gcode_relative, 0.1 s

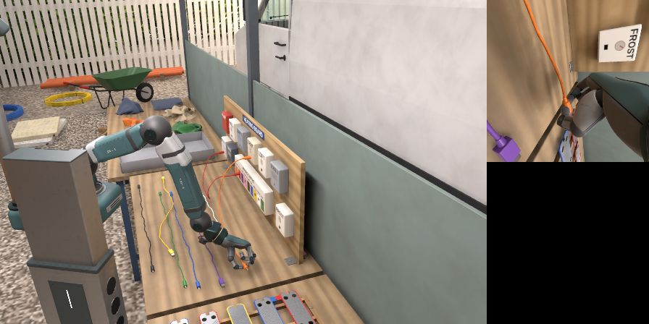R 32 -595 46, -49 -39 -78, 62 -78 0, 3, tips 18 33 106, 19 58 107, 7 45 62. Base. Camera -1081 -852 964, 89 20 -40, 20 -98 -4

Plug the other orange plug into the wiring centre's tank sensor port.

G91 G1 X5.1 Y4.5 Z6.1 A-0.2 B0.5 C1.0 S0.0
